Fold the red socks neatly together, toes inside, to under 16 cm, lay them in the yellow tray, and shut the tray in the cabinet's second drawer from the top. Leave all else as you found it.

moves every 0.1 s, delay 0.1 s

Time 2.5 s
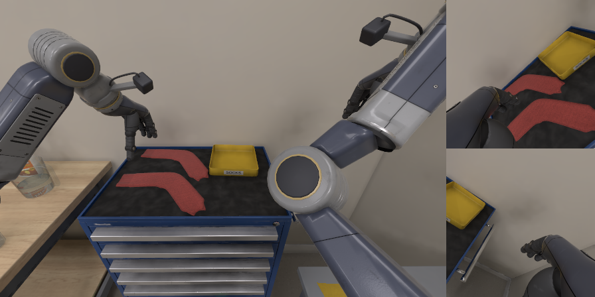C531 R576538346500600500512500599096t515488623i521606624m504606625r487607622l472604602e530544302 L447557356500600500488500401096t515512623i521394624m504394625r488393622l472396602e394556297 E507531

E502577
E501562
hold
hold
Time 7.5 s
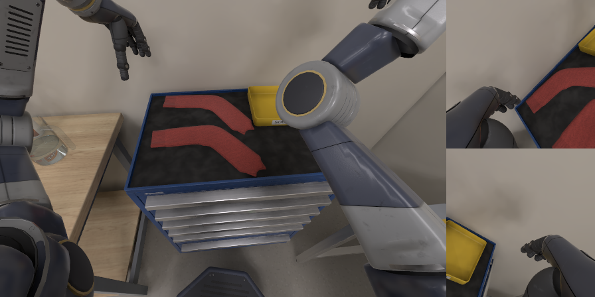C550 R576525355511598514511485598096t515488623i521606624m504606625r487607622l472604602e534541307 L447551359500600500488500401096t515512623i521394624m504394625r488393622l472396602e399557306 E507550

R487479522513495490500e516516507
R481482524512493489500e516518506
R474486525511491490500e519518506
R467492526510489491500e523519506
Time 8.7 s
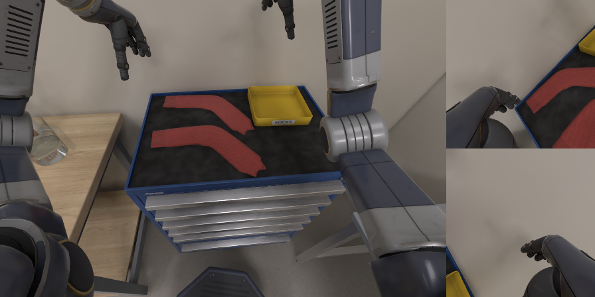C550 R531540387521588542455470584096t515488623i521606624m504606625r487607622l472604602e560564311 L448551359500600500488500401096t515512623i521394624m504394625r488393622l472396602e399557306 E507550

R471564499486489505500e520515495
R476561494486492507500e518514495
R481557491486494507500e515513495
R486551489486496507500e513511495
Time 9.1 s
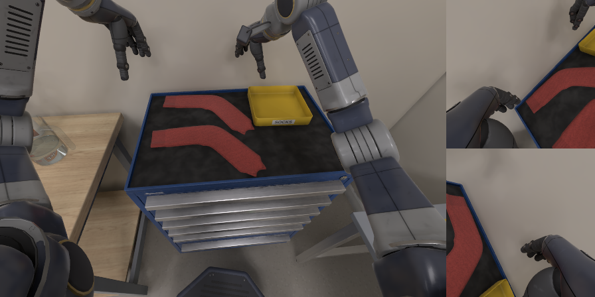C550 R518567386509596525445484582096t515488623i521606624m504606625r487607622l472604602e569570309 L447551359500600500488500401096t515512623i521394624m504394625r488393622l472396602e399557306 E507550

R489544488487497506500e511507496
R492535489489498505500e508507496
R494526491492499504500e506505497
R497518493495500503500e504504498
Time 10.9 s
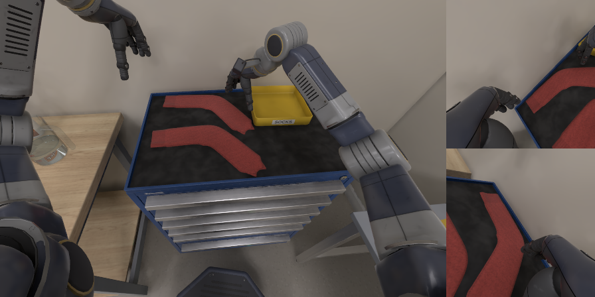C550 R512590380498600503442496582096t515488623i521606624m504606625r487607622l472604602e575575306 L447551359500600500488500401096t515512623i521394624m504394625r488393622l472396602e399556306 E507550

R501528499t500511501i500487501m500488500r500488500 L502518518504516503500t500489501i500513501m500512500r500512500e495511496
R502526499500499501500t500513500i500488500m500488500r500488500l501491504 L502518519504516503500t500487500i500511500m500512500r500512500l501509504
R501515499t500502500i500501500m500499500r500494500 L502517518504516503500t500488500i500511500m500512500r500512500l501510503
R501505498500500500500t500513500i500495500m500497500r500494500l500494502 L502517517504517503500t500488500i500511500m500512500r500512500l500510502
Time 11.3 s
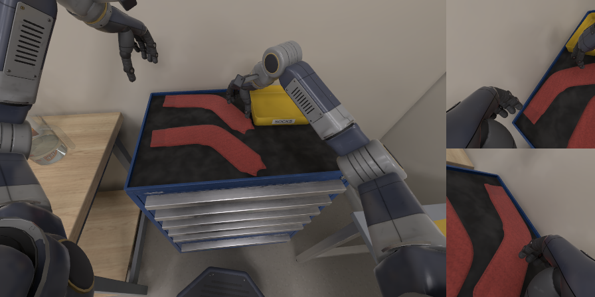C550 R512600380498600503442496581077t515501624i521591626m504593625r488593622l472595607e577581304 L448557367496600505466503406077t515499624i521408626m504407625r488407622l472405607e397560304 E507550

R500499498t500504500i500497500m500497500r500497500l500499501 L502516517505517503500t500495500i500502500m500501500r500506500l500506501
Rt500504500i500497500m500495500r500497500l500497501 L501517518505516503500t501481498i500508499m500504499r500505500l500505500
Ri500497500m500495500 L501517518504516503500t499500500i500501500m500501500
Rt501515499i500493500 L502517518504516503500t501485498i500510499m500507499
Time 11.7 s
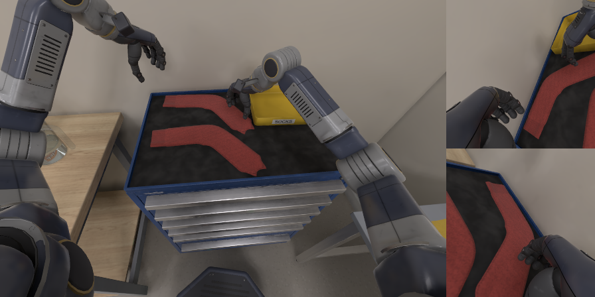C550 R512601379498600503442496581065t515508625i521588626m504589625r488588622l472590609e576582304 L448565376494599512443507418055t515486624i521417625m504415625r488417622l473415609e399567305 E507550

Rt500499500i500498500 L502517517504516503500t499506500i500500501m500503500
L502517517504516503500t500504500i500499500
Rt499492500 L502517517504517503500i500497500m500500501
L502517518504517504500
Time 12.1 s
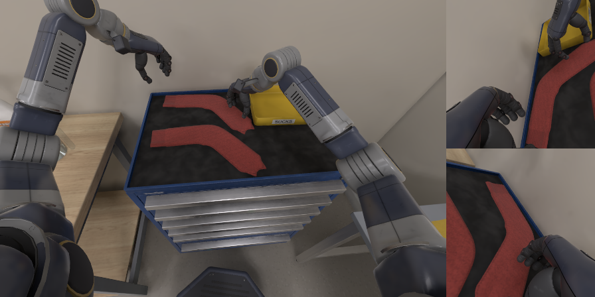C550 R512601379498600503442496581060t515511625i521585626m504586625r488587622l473587610e576582304 L449573385493598519424508435047t515483624i521421626m504420625r488420622l473418609e402572307 E507550

L501517518504516504500
L502517517505516503500
L502517517505516503500
L501517517504516503500
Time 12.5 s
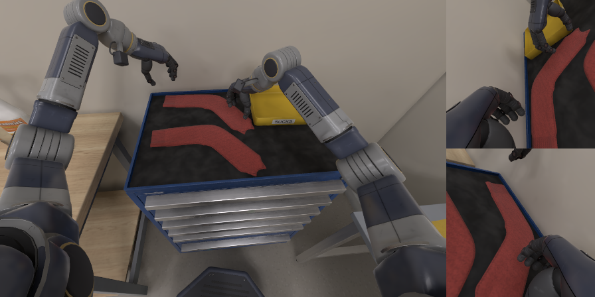C550 R512601379498600503442496581063t515508624i521586626m504586625r488587622l473587610e576582304 L449581393494596527410507457051t515486624i521421625m504420626r488420622l473418609e407573310 E507550

L501517517504515503500
L501518517504514503500
L501520516503510502500
L502523515502506501500
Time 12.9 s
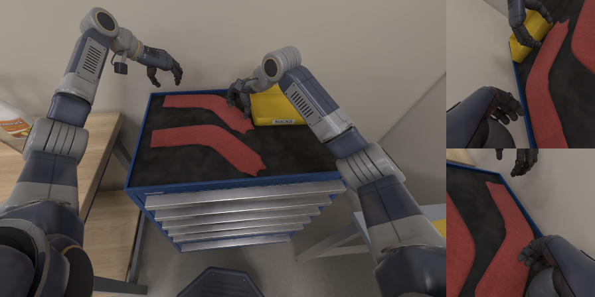C550 R512601379498600503442496581063t515508624i521586626m504586625r488587622l473587610e576582304 L449589402497594533402504479051t515486624i521421625m504420626r488420622l473418609e413572314 E507550

L502525514501503501500
L501524512
L501514507
hold
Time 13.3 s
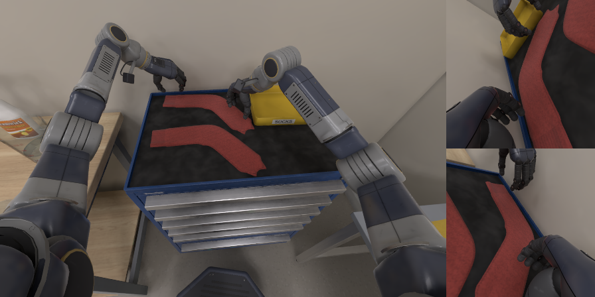C550 R512601379498600503442496581063t515508624i521586626m504586625r488587622l473587610e576582303 L450600409498594534401503485051t515486624i521421625m504420626r488420622l473418609e420572317 E507550

hold
hold
hold
hold
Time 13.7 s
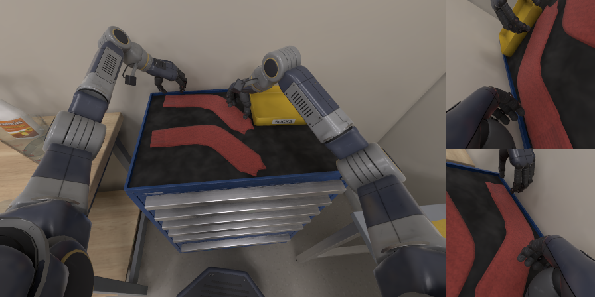C550 R512601379498600503442496581063t515508624i521586626m504586625r488587622l473587610e576582304 L450601410498594534401503485051t515486624i521421625m504420626r488420622l473418609e420572317 E507550

hold
L501498497
hold
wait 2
R501507499 L501507499
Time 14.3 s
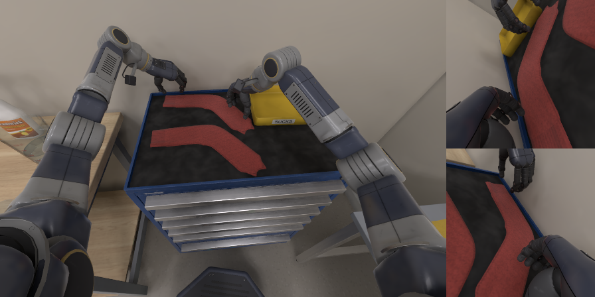C550 R512601379498600503442496581063t515508624i521586626m504586625r488587622l473587610e576582304 L450601409498594534401503485051t515486624i521421625m504420626r488420622l473418609e420572317 E507550

R501514498 L501515499
R501517498 L501519499500501500500
R501516498 L500517499
R500512498500501500500 L500512498
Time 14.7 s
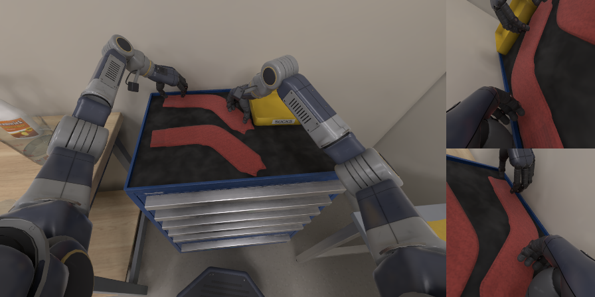C550 R512607379498600503442496581063t515508624i521586626m504586625r488587622l473587610e577585302 L450608410498594534401503486051t515486624i521421625m504420626r488420622l473418609e421575317 E507550

R500507498 L501506498
hold
R501500499 L501500498
hold
hold
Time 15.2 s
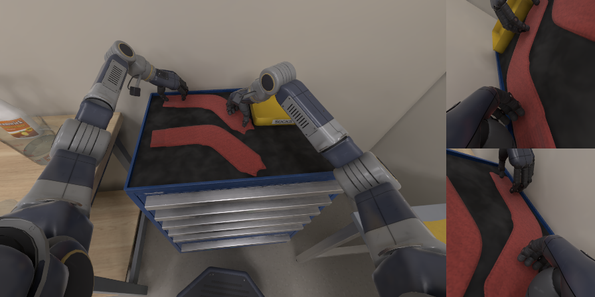C550 R512610379498600503443497582063t515508624i521586626m504586625r488587622l473587610e577588302 L450611410498594534401503486051t515486624i521421625m504420626r488420622l473418609e421576317 E507550

hold
R501501499 L501500498
L501501499
R501502498 L500502499t500500501
hold
R500502499 L500502499
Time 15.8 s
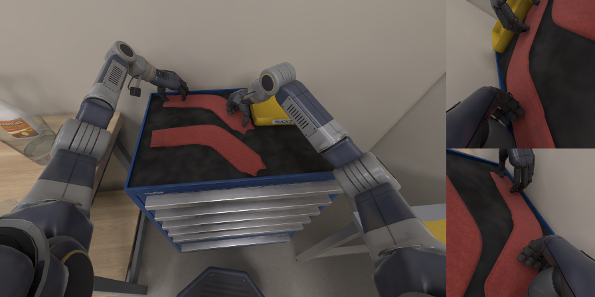C550 R512611379498600503443496582063t515508624i521586626m504586625r488587622l473587610e577588302 L450611410498594535401503486051t515486624i521421625m504420626r488420622l473418609e421576317 E507550

R500502500t500504500i500497500m500496500r500496500l500500499 L501503499t501496500i500504500m500505500r500504500l500504500
R500502500t500505500i500496500m500495500r500495500l500499499 Lt501495500r500505500l500505500
R500503500m500495500r500495500l499500499 L501503500i500505500m500505500r500505500l500505500
R500503501t501505500i500496500m500495500r500495500l499502499 L502503500t501495500i500505500m500505500r500505500l500505500
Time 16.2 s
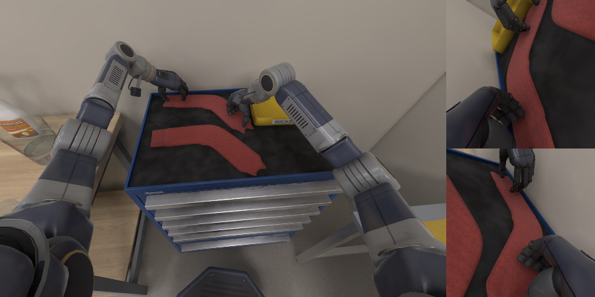C550 R512611380498600503443497582059t514510624i521584626m504583625r488584622l474584611e576588302 L450611410498594535401503486046t514484625i521423625m504424626r488423622l473421609e421576317 E507550

R499503501t501505500i500496500m500495500r500495500l499503498 Lt501495500m500505500r500505500l500505500
R499503501i500495500m500495500r500495500l499503498 L502504499t501495500i500505500m500505500r500505500l500505500
R499503501t500505500i500495500m500495500r500495500l499508498 Lt501494500i500505500m500506500r500505500l500505500
R499503501t500505500i500494500m500495500r500495500 L501504499t501494500m500506500r500505500l500505500
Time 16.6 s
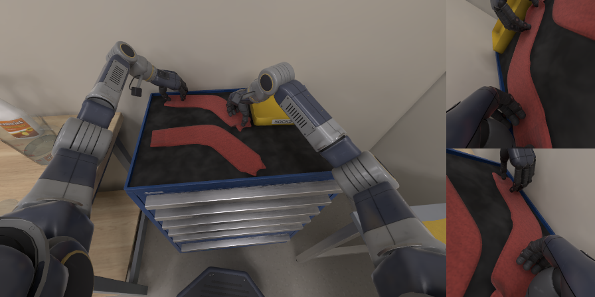C550 R512611380498600502443497582051t515512624i521579626m504577625r488578622l473582611e576588302 L451611411498594535401504486037t514480625i521427625m504430626r488429622l473427609e422576318 E507550

R499503501t500505500i500494500m500495500r500495500 L501504500t501494500i501505500m500506500r500505500l500505500
Rt500505500i500494500m500495500r500495500 L501504500t501494500i501505500m500506500r500505500l500505500
R499504501t501505500i500493500m500495500r500495500 L501504499t501494500i500505500m500506500r500505500l500505500
Ri500493500m500495500r500495500 L501504499t501494500i500505500m500506500r500505500l500505500
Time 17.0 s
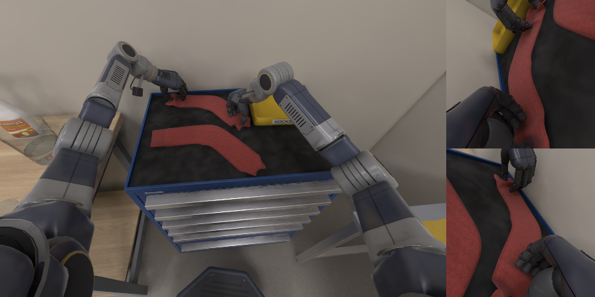C550 R511611381498600502443497582042t514515624i521572626m504571625r488571622l472590609e575587303 L451611411499594535401504486025t514474625i521431625m504437626r488435622l472433609e422576318 E507550

R500503501t501505501i500493500m500495500r500495500 Lt501494500i500505500m500506500r500505500l500505500
R500503501t501505500i500493499m500495499r500495500 L500505500t501494500i500505500m500506500r500505500l500505500
R499504501t500505500i500493499m500494500r500495500 L500505500t501494500i500506500m500506500r500505500l500505500
R499504501t500506500i500494500m500495500r500495500 L500504499t501494500i501506500m500506500r500505500l500505500
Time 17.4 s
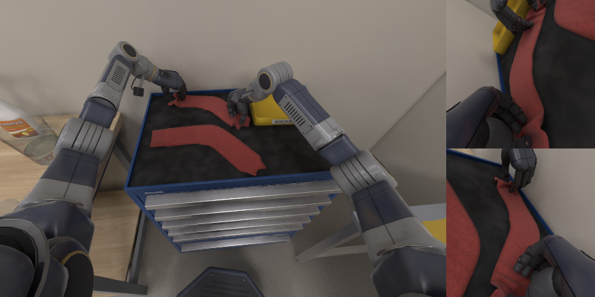C550 R511611381498600503443497582032t515518625i521564626m504565625r488565622l472590609e575587303 L452611411499594535401504486012t514467625i520435626m504445626r488441622l472440609e423576318 E507550

R499503501i500495500m500495500r500495500 L500505499t501493499i501506499m500506499r500505500l500505500
R499503501t500505500i500495500m500495500r500495500 L500505500t500493499i501507499m500505499r500505500l500505500
R499504501t500506500i500494500m500495500r500495500 Lt500493499r500506500l500505500
R499504501t500506500i500494500m500495500r500495500 L499505499t500493499i500499500r500506500l500505500
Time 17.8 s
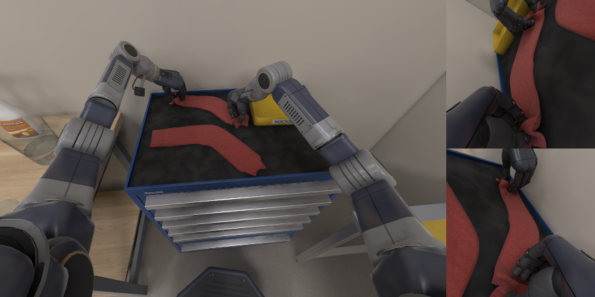C550 R511611382498600502443497582021t515522625i521557626m504559625r488559622l472590609e574587303 L453611411499594535401504486002t515462625i521441625m504450626r488447622l472446609e423576318 E507550

R499503501t501506500i500494500m500495500r500494500 L500505499t501488497i499504499m500505498r500503500
Rt501506500i500493499m500495500r500494500 Lt503473488i499512495m501510495r500502499
Rt501506500m500494500r500494500 Lt506460477i499520491m502514492
Rt500506500m500494500r500495500 Lt506458474i499522490m502516491
